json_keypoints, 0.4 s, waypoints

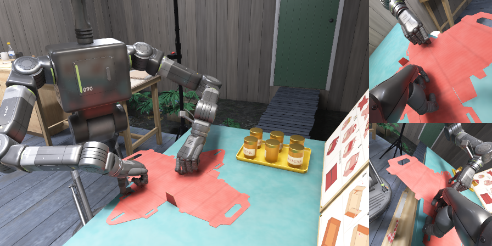R 439 -26 -1, -3 11 -99, -24 96 11, 18, tips 17 24 106, 17 70 108, 6 44 75, -10 40 66, -21 39 60. L 461 173 0, -3 11 -99, -26 96 11, 18, tips 17 -24 106, 17 -70 108, 6 -43 74, -10 -40 66, -21 -39 60. Base. Camera 1172 -270 554, -78 48 -40, 54 84 -5
{"right": {"points": [442.0, -38.5, 118.4, 443.5, -44.0, -3.0, 434.3, -7.4, 1.2], "thumb": [17.0, 23.8, 106.0], "index": [16.9, 70.0, 107.5], "middle": [6.4, 43.7, 74.6], "ring": [-9.9, 40.0, 66.2], "little": [-20.9, 39.3, 59.6]}, "left": {"points": [464.2, 160.0, 119.0, 456.3, 191.5, 1.9, 466.0, 155.0, -2.4], "thumb": [16.7, -23.7, 106.3], "index": [16.9, -70.1, 107.5], "middle": [6.4, -43.4, 74.4], "ring": [-9.8, -40.1, 66.0], "little": [-21.5, -39.1, 59.7]}, "base": [0.0, 0.0, 0.000]}

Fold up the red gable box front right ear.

{"right": {"points": [440.1, -28.5, 116.3, 441.6, -34.4, -5.0, 432.2, 2.7, -0.9], "thumb": [16.8, 23.8, 106.7], "index": [16.3, 70.2, 108.2], "middle": [6.3, 43.7, 74.7], "ring": [-9.9, 40.0, 65.4], "little": [-20.6, 39.3, 59.7]}, "left": {"points": [464.7, 157.6, 108.3, 454.3, 195.5, -7.4, 466.1, 151.5, -13.7], "thumb": [16.8, -23.6, 106.3], "index": [14.0, -85.6, 112.6], "middle": [6.8, -43.4, 74.3], "ring": [-9.9, -40.2, 65.4], "little": [-21.7, -39.1, 59.8]}, "base": [0.0, -0.1, 0.000]}
